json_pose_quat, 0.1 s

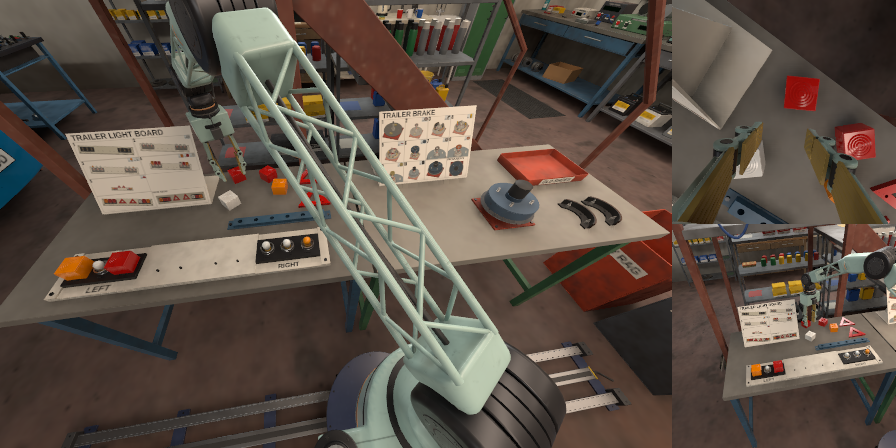R 874 512 93, -2 -1 -100, 45 -89 0, 69. Base. Camera 56 198 675, 63 -10 -77, -15 -99 0
{"arm": {"position": [0.874, 0.512, 0.093], "rotation": [0.002, 0.973, 0.232, -0.013], "gripper": 0.069}, "base": [0.000, 0.000, 0.000]}

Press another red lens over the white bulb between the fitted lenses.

{"arm": {"position": [0.926, 0.522, 0.087], "rotation": [0.003, 0.970, 0.242, 0.002]}}
